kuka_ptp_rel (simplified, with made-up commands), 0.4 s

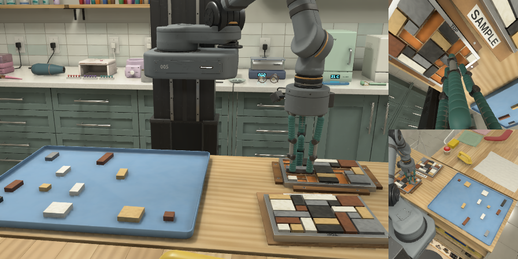R joints -80 46 54 100 -9 31 -63, 412 367 35, 0 -1 -100, 100 0 0, 31. Torso joints 865. Base. Camera 1324 215 406, -95 -12 -30, -12 99 0

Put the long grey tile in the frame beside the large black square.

PTP_REL {A1 0.09, A2 0.02, A3 0.97, A4 -0.16, A5 0.24, A6 -0.94, A7 0.15}
GRIP(0.0)
